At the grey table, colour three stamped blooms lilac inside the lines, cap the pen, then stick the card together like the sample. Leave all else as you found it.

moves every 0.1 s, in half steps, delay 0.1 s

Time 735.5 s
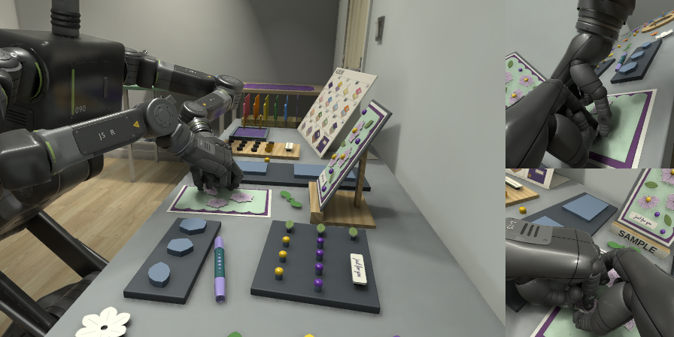C519 R480575443502592539599493511051t515513625i524579625m507580625r490540566l479539559e402541364 L477574442513586450449549571000t521456580i518453624m507456575r490460566l478461560e479537560

R499496502 Li499497501
hold
R499496502
hold
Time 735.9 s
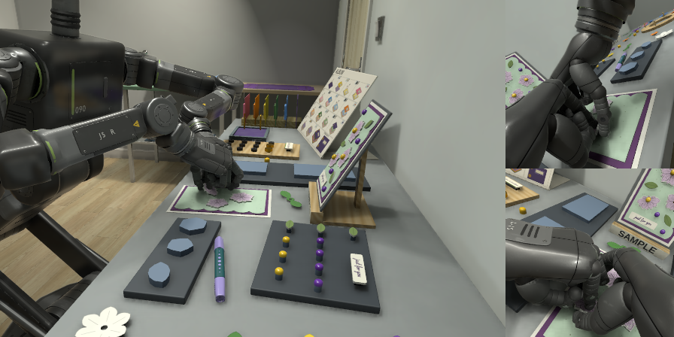C519 R481574443502592539599493511050t515514625i524579625m507580625r490540566l479539559e402541364 L477574442513586450449549571000t521456581i517451625m507456575r490460566l478461560e479537560

hold
L497500501i500501500
R497498501 L497502501
L497504501
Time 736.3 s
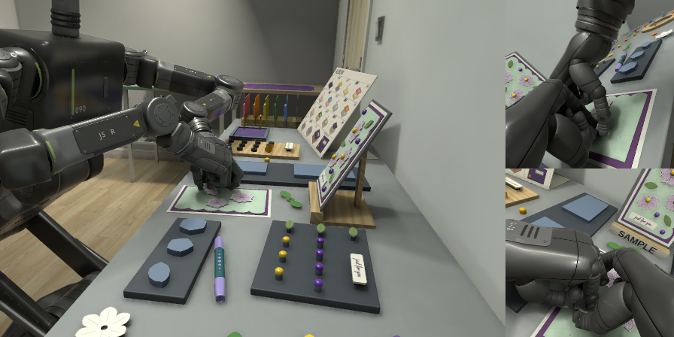C519 R481574443502592539599493511050t515514625i524579625m507580625r490540566l479539559e402541364 L477574442513586450449549571000t521456581i517451625m507456575r490460566l478461560e479538560

R496498500 L499504502
Li500502499
Rt501501500
hold
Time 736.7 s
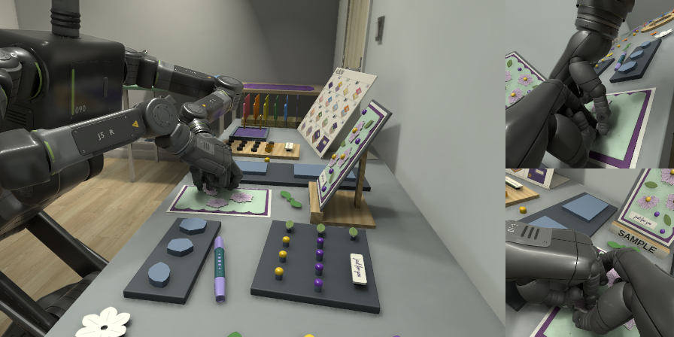C519 R480575443502592539599493511050t515514625i524579625m507580625r490540566l479539559e402541363 L477575442513585450449549571000t521456581i517451625m507456575r490460566l478461560e479538560

hold
L499502502i500498501
hold
R497496501 Li499500500
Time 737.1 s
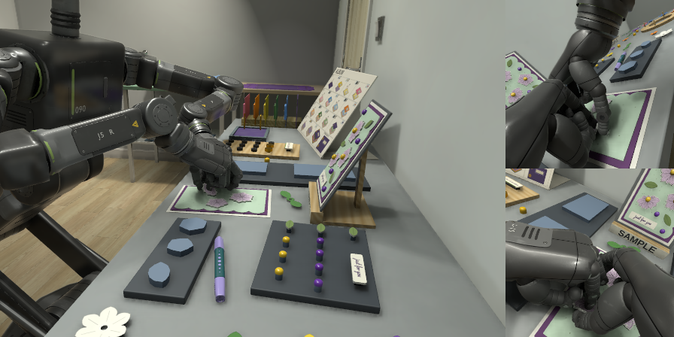C519 R480575443502592539599493511050t516514625i524579625m507580625r490540566l479539559e402541363 L477575442513586450449549571000t521456581i517449625m507456575r490460566l478461560e479538560

R495496502t500500499 Li500504499
R491496500
R489496499 Li501504499
R489496499t499501500 L497500501i501504498
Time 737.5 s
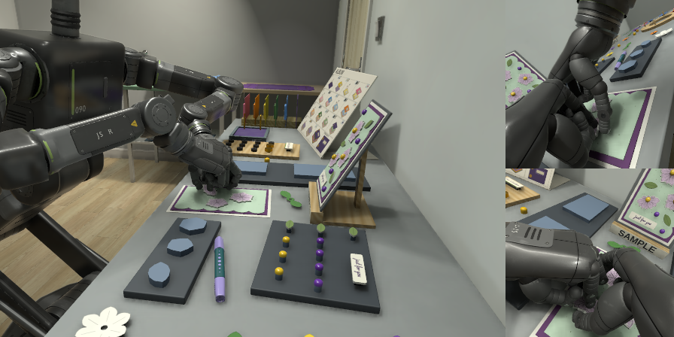C519 R479574443502592539599493511051t516514624i524580625m507580625r490540566l479539559e401540363 L477575442513585450449549571000t521456581i517451625m507456575r490460566l478461560e479538560

R488498501 Li501504499
R488498501 Li500503499r501500500
R488496501t500500501 Li500501500
Ri500496500 Li500503499
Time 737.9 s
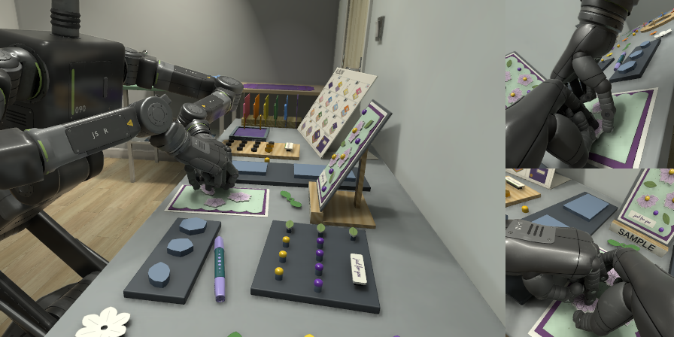C519 R477574443502592539599494511052t515515624i524583625m507580625r490540566l479539559e400540362 L476575442514585450450550571000t521456581i517453624m507456575r490460566l478461560e479538560

Li500502499
Ri500494501
Ri500493500
Ri500492500
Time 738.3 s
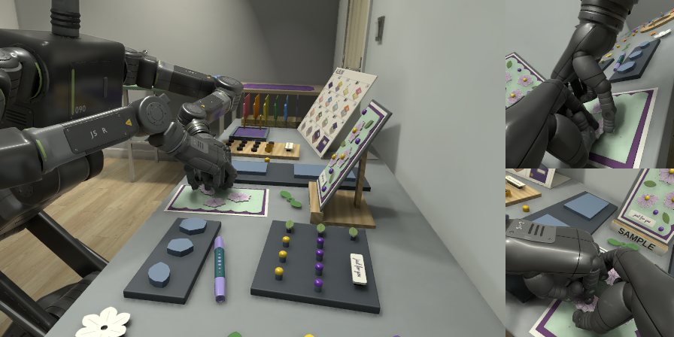C519 R477574443501592539599494510052t515514625i524583625m507580625r490540566l479539559e400540362 L476575442514585450450550571000t521456580i518454624m507456575r490460565l478461560e479538560

R496496498 Lr500499501
R498492495i500492500
R501486489 Lr500499502
R505478487i500494500 L504504502i500499500r500499502
R509472482
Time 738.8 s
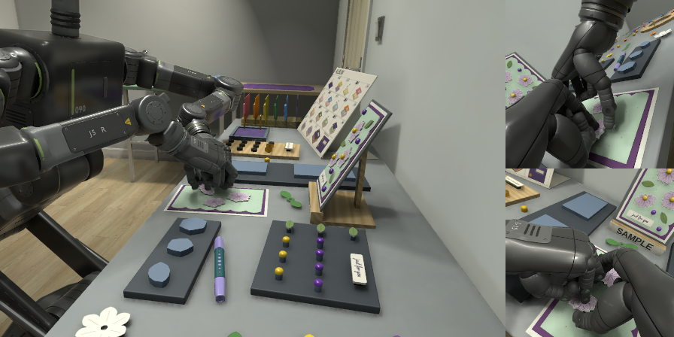C519 R477573441501592539599494510049t515514625i523576625m507580625r490540566l479539559e399539362 L477575442514585450450550571000t521456580i518455624m507456575r490460566l478461560e479539560

R512466477i501499500
R512464472i501501500 L501500503
R511462470i500504500 L501496503i499498501r500500499
R508464471i500505500 L499492502
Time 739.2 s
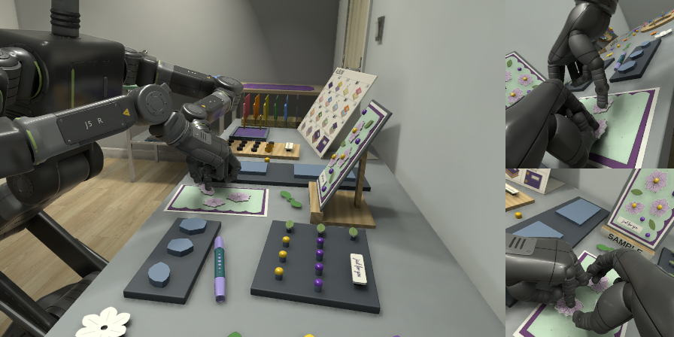C519 R480565435502592539599494511048t515514625i524575625m507580625r490540566l479539559e398535360 L477575442513586450449549571000t521456580i518455624m507456575r490459567l478461560e479538560

R508464471 L499486502r500501499
R507470474 L498478504i499497501
R504476479 L498472508i500498501
R501484485 L495468513i500499500e505472512
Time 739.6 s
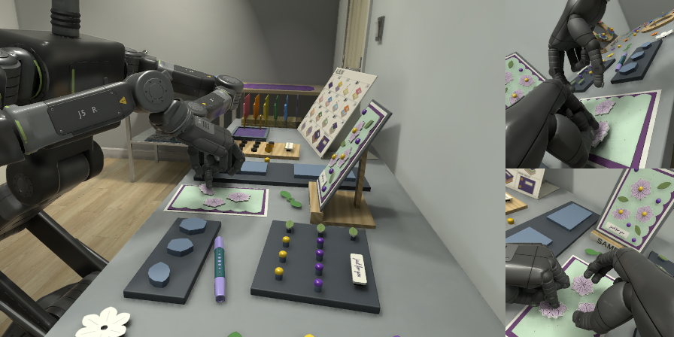C519 R482560430502592539599493511050t515514625i524579625m507580625r490540566l479539559e396532359 L477573443513586450449549571000t521456580i517452624m507456575r490460566l478461560e479536561

R500490491e497490496 L493466521
L494470524
R500496500 L495474527i500501500
L496482521i500502500
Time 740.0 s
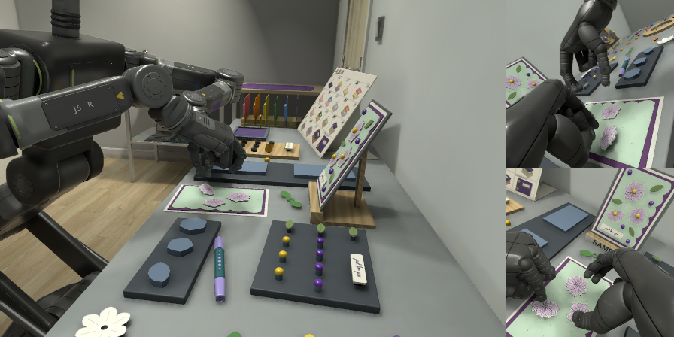C519 R482558428502592539599494511050t515514625i524579625m507580625r490540566l479539559e396531359 L476567446513586450449549571000t521456580i517452624m507456575r490460566l478461560e479531565

L496490512i500501500
Li500499500
L499498502
hold
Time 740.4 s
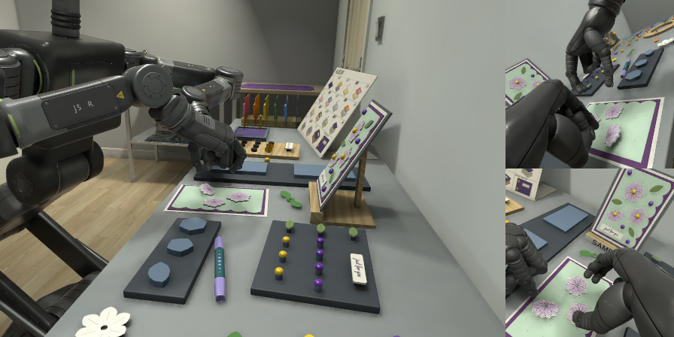C519 R482558428502592539599494511050t515514625i524579625m507580625r490540566l479539559e396531359 L476565448513586450449549571000t521456580i517453624m507456575r490460566l478461560e479530566

L499500502
L496502498i500498501
L497504494
L493510487
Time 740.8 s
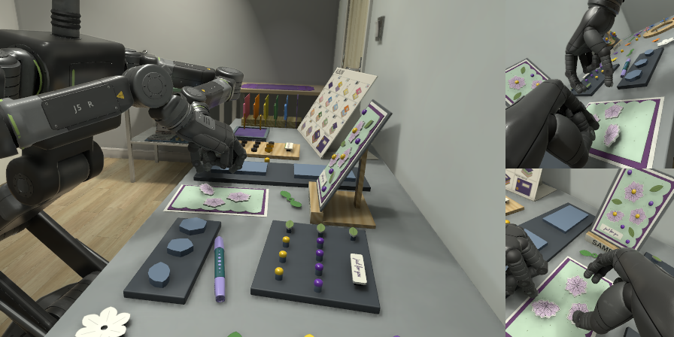C519 R482558428502592539599494511050t515514625i524579625m507580625r490540566l479539559e396531359 L476566448514586450449549571000t521456580i518453624m507456575r490460566l478461560e479531565

L490516484
L490522484
L491524486
L493524492
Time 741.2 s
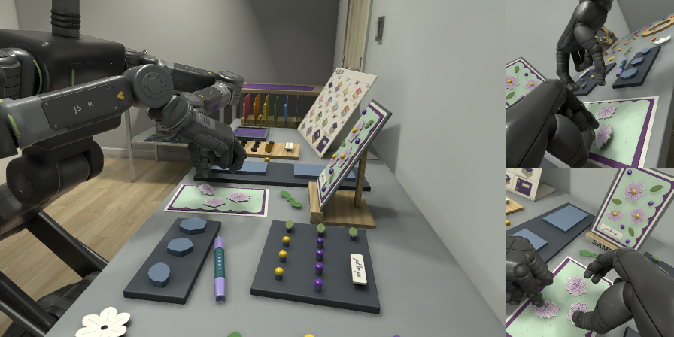C519 R482558428502592539599494511050t515514625i524579625m507580625r490540566l479539559e396531359 L474570444513586450449549571000t521456580i518452625m507456575r490460566l478461560e479535561

L496522495
L496518498e497510496
L497516501e499506497
L497510501
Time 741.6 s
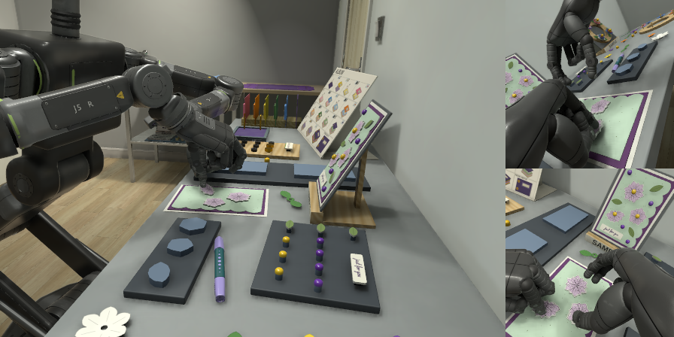C519 R482558428502592539599494511050t515514625i524579625m507580625r490540566l479539559e396531359 L473575443514585450449549571000t521456580i518452625m507456575r490460566l478461560e479538560

L496508503
L499506502i499500500
hold
L499502502
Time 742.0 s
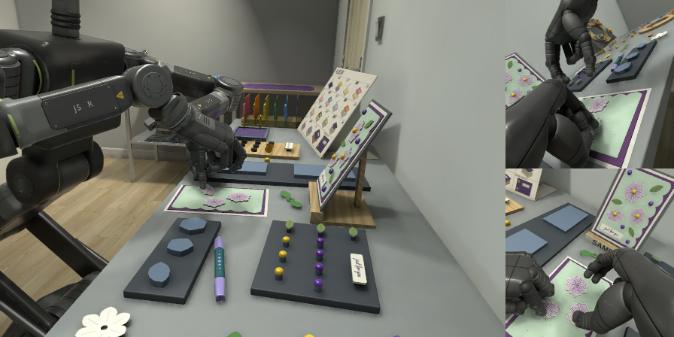C519 R482558428502592539599493511050t515514625i524579625m507580625r490540566l479539559e396531359 L473575443514585450450550571000t521456580i517451625m507456575r490460566l478461560e479539560

L499498502i500501500
L500490504
L502482505
L503472511
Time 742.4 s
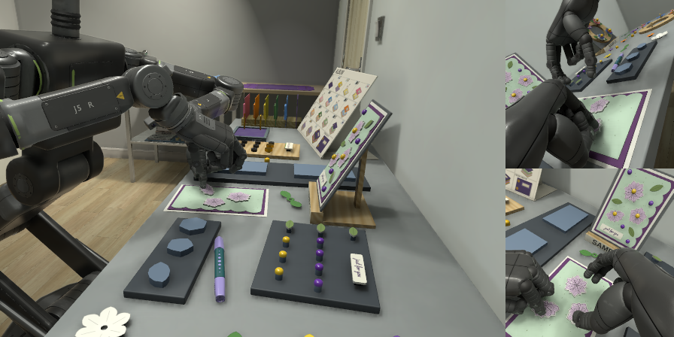C519 R482559428502592539599494511050t515514625i524579625m507580625r490540566l479539559e396531359 L474574444513586450449549571000t521456581i517452625m507456575r490460566l478461560e479538561

L505464516
L508464520
L508468520
L507476517
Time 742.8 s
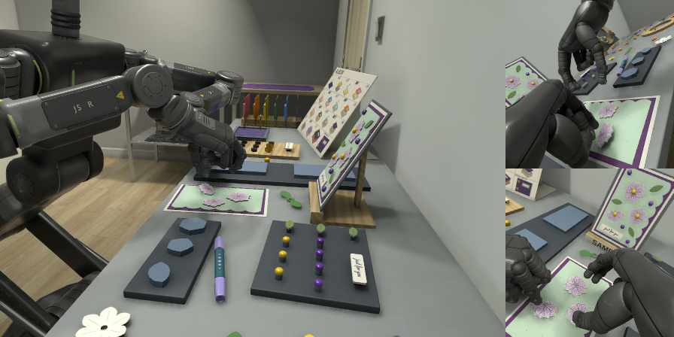C519 R482558428502592539599493511050t515514625i524579625m507580625r490540566l479539559e396531359 L475567447513586450449549571000t521456580i517452624m507456575r490460566l478461560e479533564

L504484513
L501490507
hold
hold
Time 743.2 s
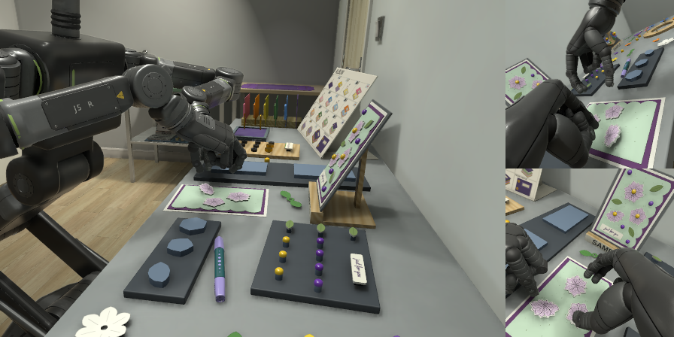C519 R482558428502592539599494511050t515514625i524579625m507580625r490540566l479539559e396531359 L476565448513586450449549571000t521456580i517452624m507456575r490460566l478461560e479531566

hold
R505496494497502501500
R515496483495506502500 L500498500
R532496465490512502500 L508500497501500498500
R547494448485516503500 L521500495502502496500e503486495
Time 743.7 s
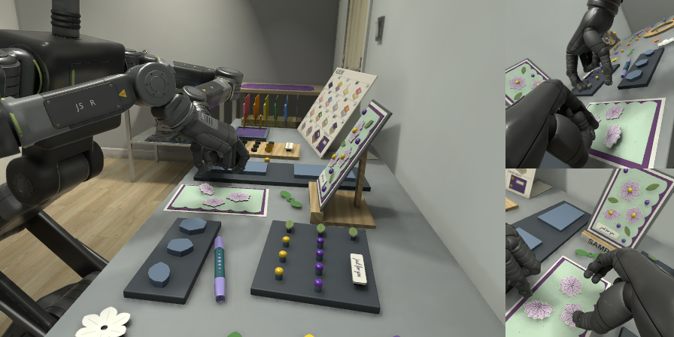C519 R485558424503594535600495507050t515514625i524579625m507580625r490540566l479539559e398531359 L477565448514586450449549571000t521456580i517452624m507456575r490460566l478461560e479531566

R562492433482522504500 L539502491505504494500e506476492
R569492423479526505500 L557504485507504490500e507472486
R573494421478528507500 L571506480509504487500e509472478
R575490417477528506500 L582506477510506485500e510468472
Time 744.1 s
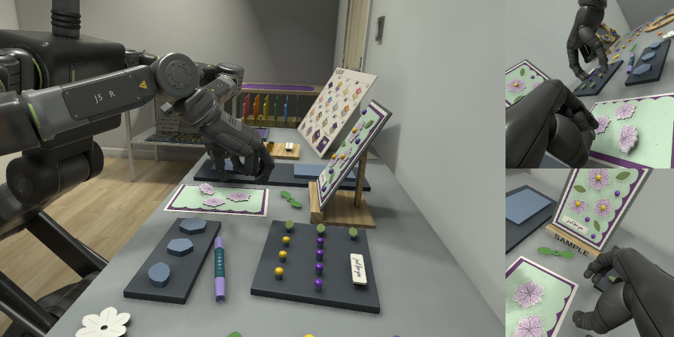C519 R499557408503597522600499490050t515514625i524579625m507580625r490540566l479539559e406527362 L488567445518587454455549575000t521456581i517452624m507456575r490460566l478461560e481525563

R574494419477528506500 L586508477512506486500e510466467
R573492421477526506500 L587506475512506486500e510466460
R566492428479524505500 L586506477511506483500e509466457
R557492437482522504500 L584506476511506483500
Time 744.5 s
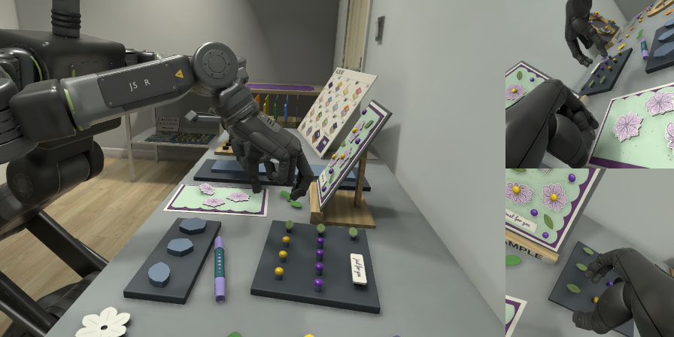C519 R514557391501600507596501473050t515514625i524579625m507580625r490540566l479539559e417523368 L506569440525588460463547581000t521456581i517452624m507456575r490460566l478461560e483518556

R539496455486516502500 L576506479510506485500
R525496473490510502500 L568504481509506487500
R511496488 L548502489506504492500
R503494499498502499500 L529500492503502495500
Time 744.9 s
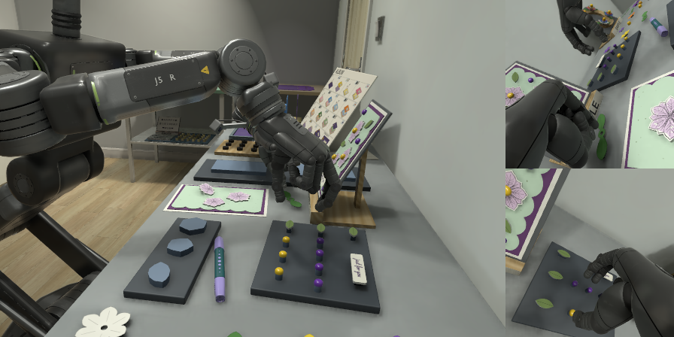C519 R521556384499600500594501465050t515514625i524579625m507580625r490540566l479539559e422522372 L520570436531588465470544585000t521456581i517452624m507456575r490460566l478461560e483513547

R497496501 L513500497502500496500
hold
hold
hold
L497502501
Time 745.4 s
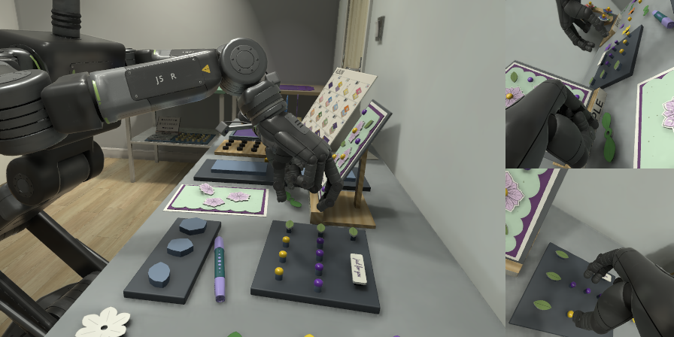C519 R520556384500600500593500464050t515514625i524579625m507580625r490540566l479539559e422522372 L522571436532588466471543585000t521456581i517452624m507456575r490460566l478461560e484512546

L497508501
L497514501
L496518503
L496518503
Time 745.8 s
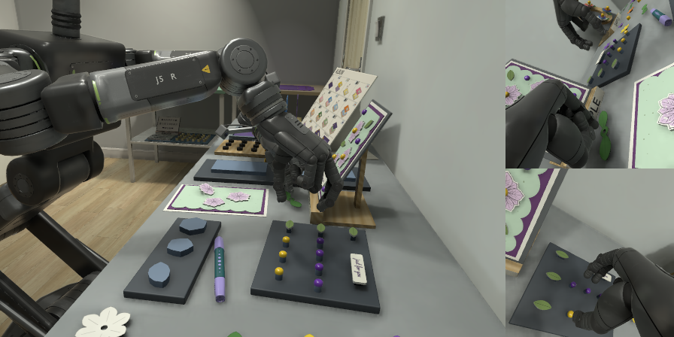C519 R520556384500600500593500464050t515514625i524579625m507580625r490540566l479539559e422522372 L522573436532588466471543585000t521456581i517452624m507456575r490460566l478461560e484515545

L499516502
L498508499
L494502495
L491498491
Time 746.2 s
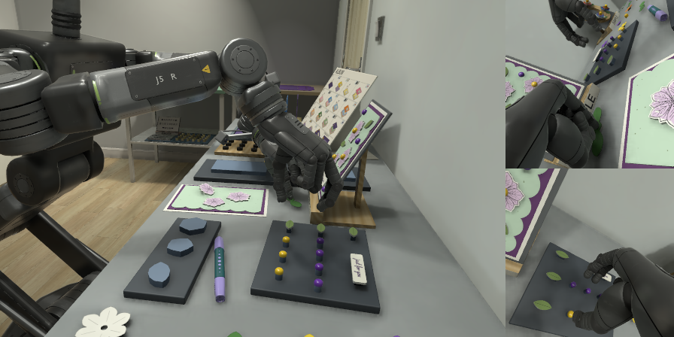C519 R520556384500600500593500464050t515514625i524579625m507580625r490540566l479539559e422522372 L521576435532588466471544585000t521456581i517452624m507456575r490460566l478461560e484518545

L489498487
L489498483
L487498482
L487496482
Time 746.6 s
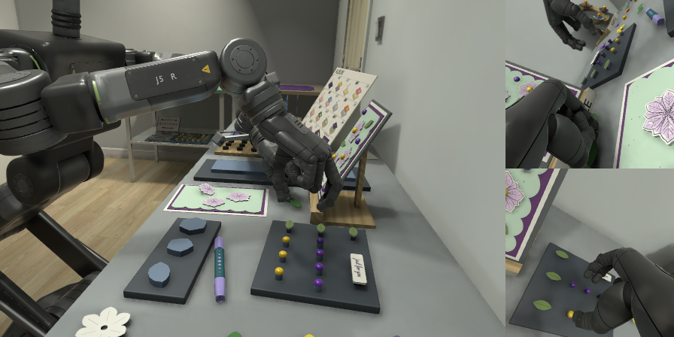C519 R520556384500600500593500464050t515514625i524579625m507580625r490540566l479539559e422522372 L519576431532588466471543585000t521456581i517452624m507456575r490460566l478461560e484519542

L487496482
L489496486
L493496492
L495488497
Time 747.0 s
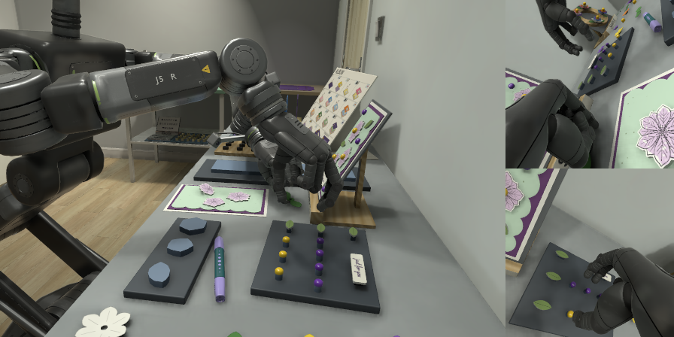C519 R520556384500600500593500464050t515514625i524579625m507580625r490540566l479539559e422522372 L518576428532588466471543585000t521456581i517452624m507456575r490460566l478461560e484519540

L493480501
L489472503
L488468505e499470502
L490470506
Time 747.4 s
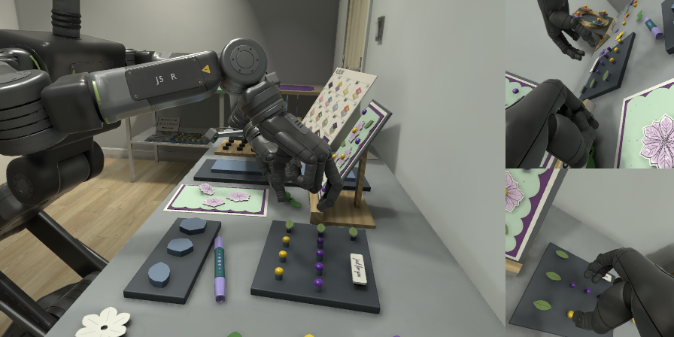C519 R520556384500600500593500464050t515514625i524579625m507580625r490540566l479539559e422522372 L516571428532588466471544585000t521456581i517452624m507456575r490460566l478461560e484515540

L490478506
L493490505
L496494503
hold
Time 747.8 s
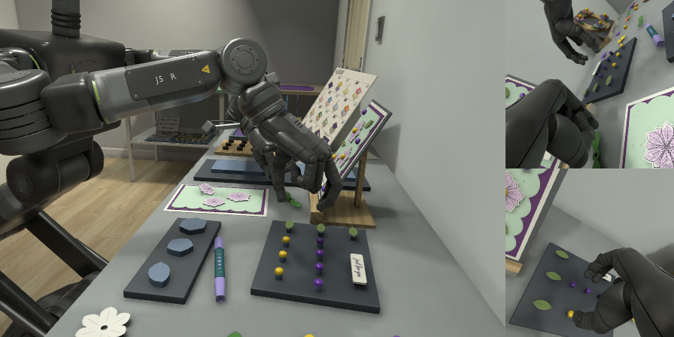C519 R520556384500600500593500464050t515514625i524579625m507580625r490540566l479539559e422522372 L515569429532588466471544585000t521456581i517452624m507456575r490460566l478461560e484513541

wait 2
L503500506
L510504512
L518512521
L525518526
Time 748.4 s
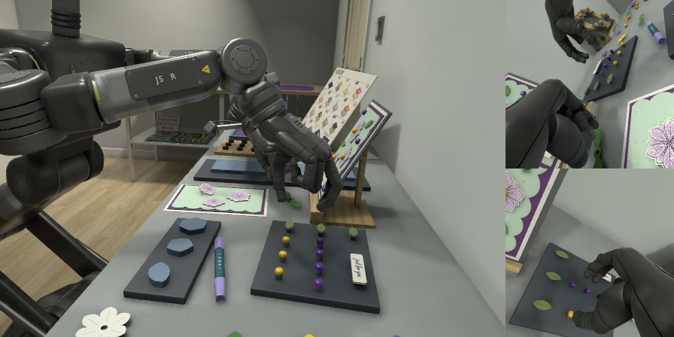C519 R520556384500600500593500464050t515514625i524579625m507580625r490540566l479539559e422522372 L517570431532588466471544585000t521456580i517452624m507456575r490460566l478461560e484514542

L526522529
L523524525
L515520519
L506514510
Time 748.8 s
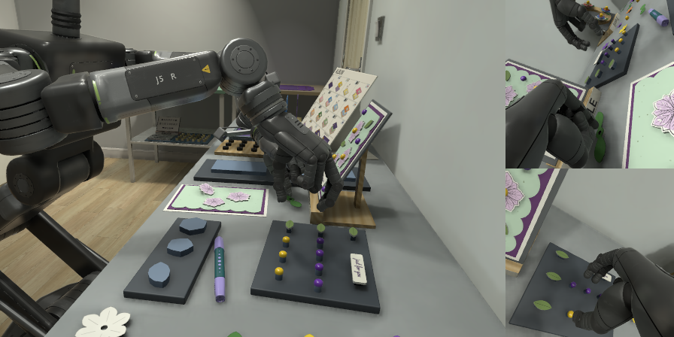C519 R521556384500600500593500464050t515514625i524579625m507580625r490540566l479539559e422522372 L522575435532588466471544585000t521456581i517452624m507456575r490460566l478461560e484517545

L501508503
L496506498
L494500495
L491500491
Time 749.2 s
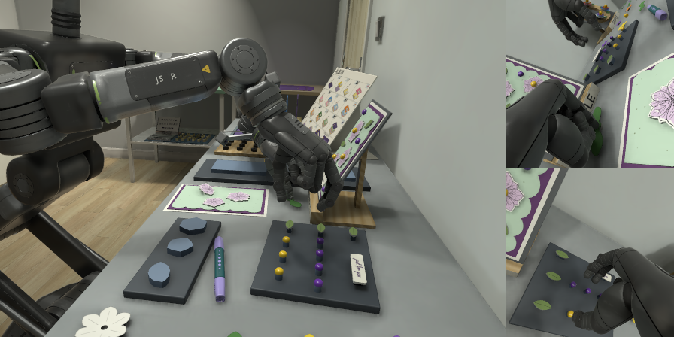C519 R520556384500600500593500464050t515514625i524579625m507580625r490540566l479539559e422522372 L522576435532588466471544585000t521456581i517452625m507456575r490460566l478461560e484519545

L488500485
L487498482
L487498482
L487498482
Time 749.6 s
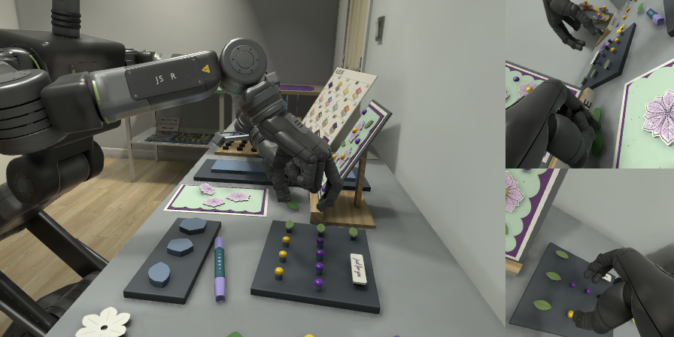C519 R520556384500600500593500464050t515514625i524579625m507580625r490540566l479539559e422522372 L520576431532588466471544585000t521456581i517452625m507456575r490460566l478461560e484519542

L489498483i500501500
L491498486
L495494493
L495490497
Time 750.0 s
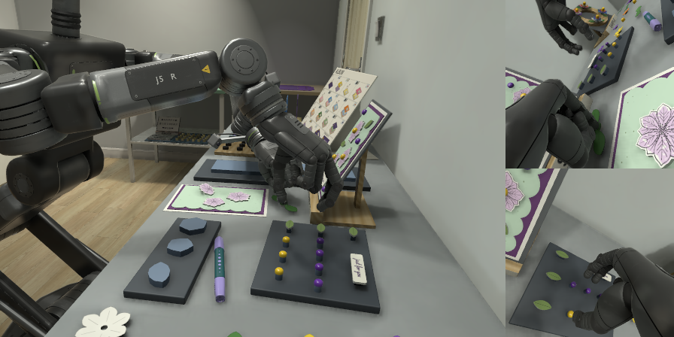C519 R520556384500600500593500464050t515514625i524579625m507580625r490540566l479539559e422522372 L518576428532588466471543585000t521456580i517453624m507456575r490460566l478461560e484520540

L495478504i500499500
L493468510e500470504
L493462514e500462509
L492462516
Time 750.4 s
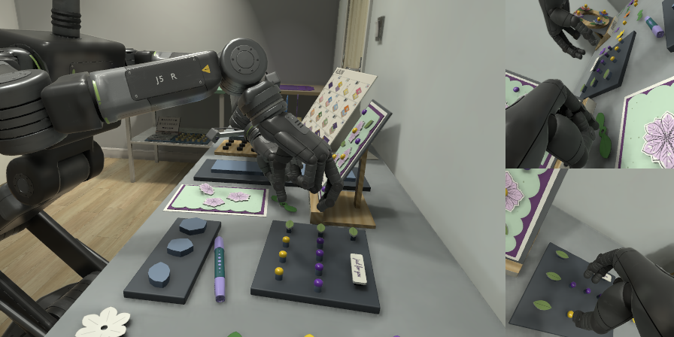C519 R520556384500600500593500464050t515514625i524579625m507580625r490540566l479539559e422522372 L517570430532588466471544585000t521456580i518454624m507456575r490460566l478461560e484515541

L493468514
L494476511
L497488505
hold
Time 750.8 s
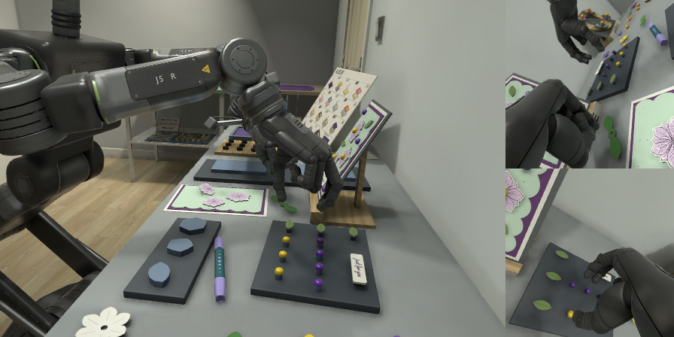C519 R520556384500600500593500464050t515514625i524579625m507580625r490540566l479539559e422522372 L516567431532588466471544585000t521456580i518454624m507456575r490460566l478461560e483511543

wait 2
Rt500499500i499502501m500499500
Rt500494500i498508501m499490497
Rt500484501i495516501m498472479
Rt500478499i495519499m499466460
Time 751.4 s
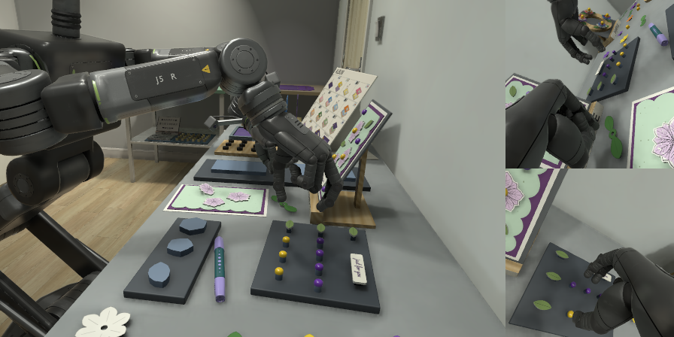C519 R520556384500600500593500464053t515511625i523584626m506574623r490540566l479539559e422522372 L516567431532588466471544585000t521456580i518454624m507456575r490460566l478461560e483511543

Rt500480498i494518497m501477460
Rt500488497i495511497m501490473
Rm501498486
Rm500499493
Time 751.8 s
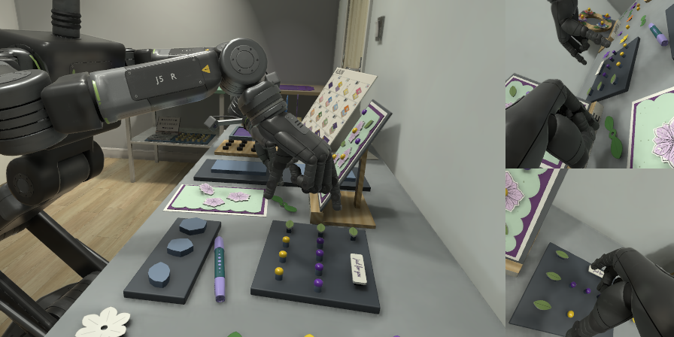C519 R520556384500600500593500464070t515489623i516605624m506544580r490540566l479539559e422522372 L516567431532588466471544585000t521456580i518454624m507456575r490460566l478461560e483511543

hold
R497498505500498500500t500510502i500495502 L496496507
R496498512500496500500t500516502i500489502 L494494515501498503500
R493498523500492500500t500516501i500489501 L493490530504496505500
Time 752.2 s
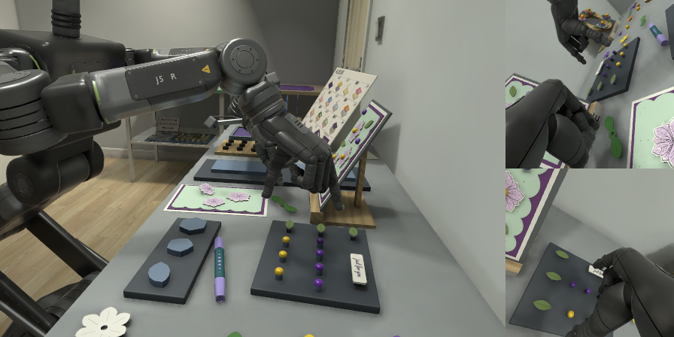C519 R520556384500600500594500465066t515492624i515603624m506543575r490540566l479539559e422522372 L516566432532588466471543585000t521456580i518454624m507456575r490460566l478461560e483510544

R489496535498488499500t500511500i500488500 L490486546507494508500
R485496542498484499500t500509500i500489500 L485480564510490512500
R483496545500482500500t500512500i500487500 L482476583515488515500
R486498540502486501500t500513500i500487500 L477472596516486517500e473414552
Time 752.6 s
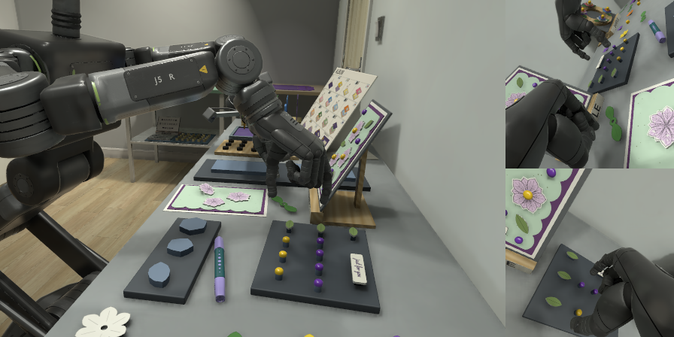C519 R518556391500600499596500474042t515508625i515588625m506543575r490540566l479539559e421523371 L514564442528592472464537586000t521456580i518454624m507456575r490460566l478461560e481501552

R490498528500490500500t500510500i500488500 L476470603517486520500
R494498517500494500500t500509500i500488500 L475472604517484520500
Rt500508500i500488500 L476470607517484520500e461450570
Rt500499500i500498500e502494501 L475472604516484522500e468486580
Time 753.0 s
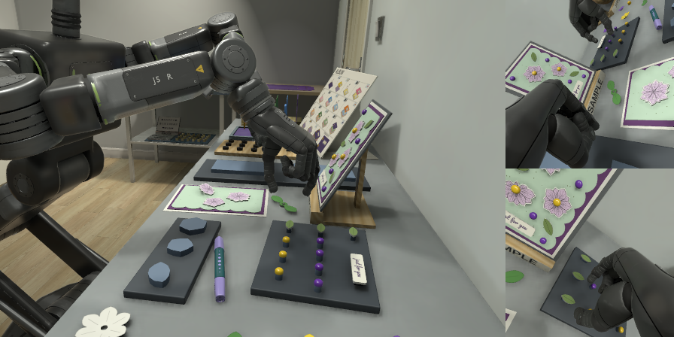C519 R517556396500600500598500480022t515521625i515572626m506543574r490540566l479539559e421523371 L509558463518597485451522584000t521456580i518454624m507456575r490460566l478461560e474486565

Rt501505499i501493499m500500498r500500499l500500499 L476474603516486522500e467496582
Rt500503500i500497500m500501500r500499500l500499500 L477476592515488519500
Rt500504499i500496499r500500499 L482478574512490515500
Rt500507499i500494499m500500499r500500498l500500499 L487482556509492514500
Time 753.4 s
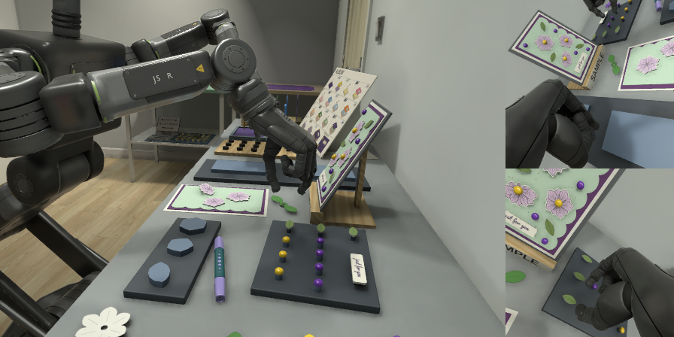C519 R517556396500600500598500480014t515526624i515566625m506544574r490540566l479539559e421522371 L503553484504600497440505580000t521456580i518454624m507456575r490460566l478461560e467485579

Rt500501500i499500500m500500501r500501500l500500501 L492490537506494510500
Rt500504500i500497500m500500499l500501500 L494494520
Rt500499501i500503501m500500501r500500501l500500501 L495496509
Rt500499500
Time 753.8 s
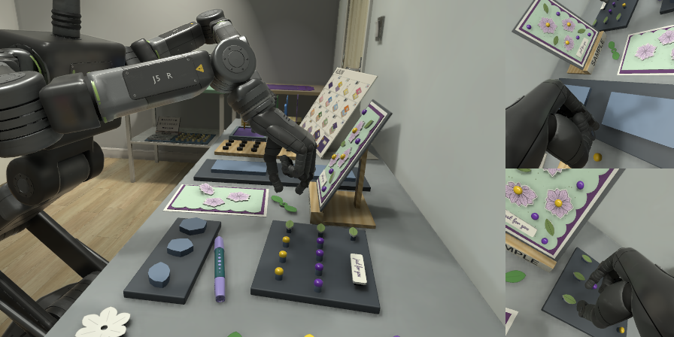C519 R517556396500600500598500480009t515530624i515564625m506544573r490541566l478539559e421522371 L502552490500600499438501578000t521456580i518454624m507456575r490460566l478461560e465485583

hold
Rt500499500
R499500502i499500500
R500506500
R500516500
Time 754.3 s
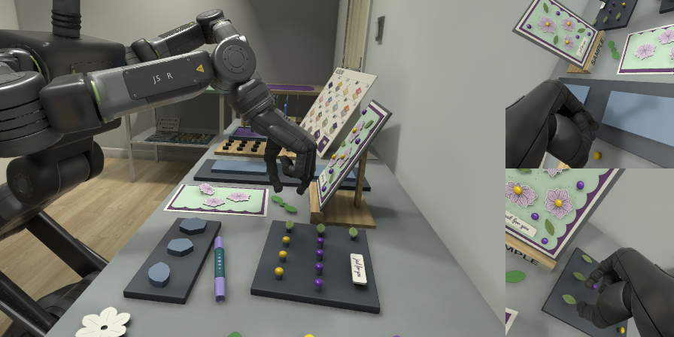C519 R517556396500600500598500480012t515528624i515566626m506543574r490540566l478539560e421523371 L502552490500600499438500578000t521456580i518454624m507456575r490460566l478461560e465485583

R501532498
R501546498
R501550498
R501548498
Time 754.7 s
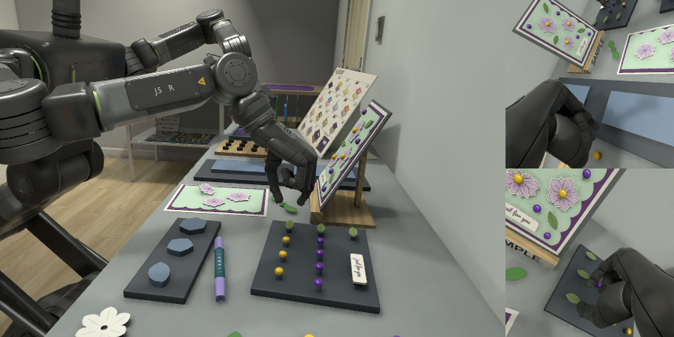C519 R517565396500600500598500480012t515528624i515566626m506543574r490540566l478539560e420527371 L502552490500600499438500578000t521456580i518454624m507456575r490460566l478461560e465485583

R500540500
R500530500
R499514502
R497506501
